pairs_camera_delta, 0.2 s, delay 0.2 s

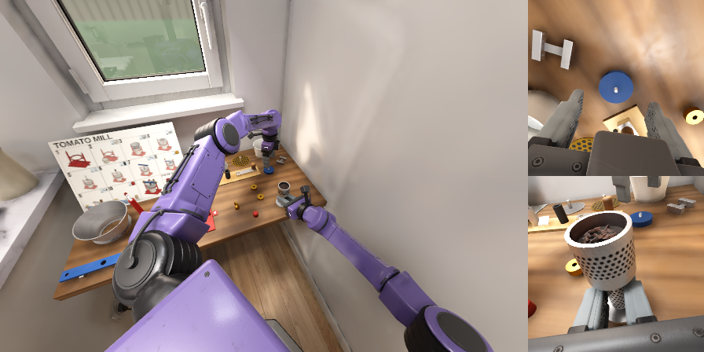R 80 91 747, -52 -27 81, 83 -39 40, 22. L 26 -78 865, 0 72 70, -34 66 -67, 78. Head 43 44. Camera 624, 0 -71 -70

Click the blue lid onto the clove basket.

R: position x=+0 y=+0 z=+0 rotation rx=+0.1 ry=+0.0 rz=+0.0 grip=-9 | L: position x=+0 y=+13 z=+13 rotation rx=+0.5 ry=-6.1 rz=-6.0 | head pan=-0.1 tilt=+0.0
